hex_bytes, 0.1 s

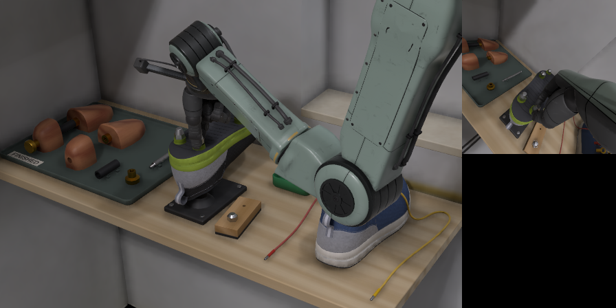R -85 671 1282, -14 99 4, 31 1 95, 4, tips 19 40 148, 22 72 150, 8 54 76, -13 52 67. Camera 1647, -2 49 87, 100 4 0

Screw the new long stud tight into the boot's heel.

8028097FF7B28169D8FFF800800800800800800800800800800800800
